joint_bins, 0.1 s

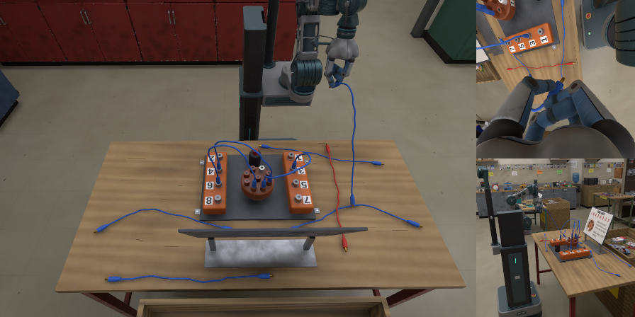R joints 88 -3 -37 113 -45 91 -71, 128 -342 379, 1 -23 -97, 86 49 -11, 10, tips 0 -12 158, -15 0 130, 0 16 158, 23 0 97. Torso joints 571. Base. Camera -252 -1186 990, 1 62 -78, 100 -2 0

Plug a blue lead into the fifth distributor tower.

141 136 125 125 115 122 111 1 128 128 128 128 128 128 128 128 128 128 128 128 128 128 128 128
